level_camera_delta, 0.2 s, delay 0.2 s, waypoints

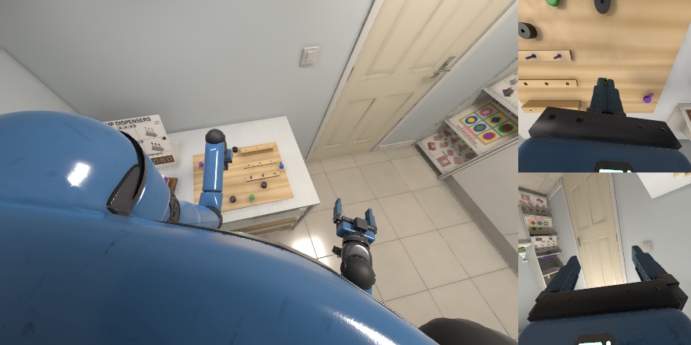R 331 593 184, 34 34 87, -93 0 37, 94. L -173 763 455, 1 100 0, -100 1 -1, 5. Base. Camera 908, 0 88 48, 100 0 0

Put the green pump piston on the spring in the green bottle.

R500500500 L353475486499462501495
